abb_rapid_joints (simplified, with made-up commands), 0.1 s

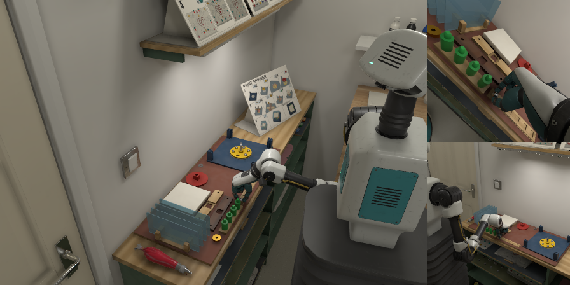R joints -10 12 119 11 -71 1, 389 -265 33, 0 0 -100, 100 7 0, 4, tips 15 33 125, 16 59 126, 6 44 68, -10 40 61, -21 40 55. Torso joints 443. Base. Camera 192 762 970, 24 -81 -54, -96 -28 -1
MoveAbsJ [-9.8,11.6,118.7,10.9,-71.3,1.5], v10, fine, tool0;
g_MoveTo 3.6;
Set_thumb [15.2,33.1,124.7];
Set_index [15.7,59.3,126.5];
Set_middle [6.2,44.1,68.5];
Set_ring [-9.6,40.2,60.7];
Set_little [-20.9,39.5,55.1];
Set_torso [443.0];
Set_base [0.0,0.0,0.0];

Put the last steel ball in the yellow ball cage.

MoveAbsJ [-9.3,12.0,119.9,11.2,-72.8,2.0], v50, fine, tool0;
g_MoveTo 0.0;
Set_thumb [16.0,41.8,123.0];
Set_index [16.8,52.0,124.5];
Set_middle [6.2,44.0,66.9];
Set_ring [-9.6,41.0,59.8];
Set_little [-20.8,40.2,54.7];
Set_base [0.0,0.2,0.0];
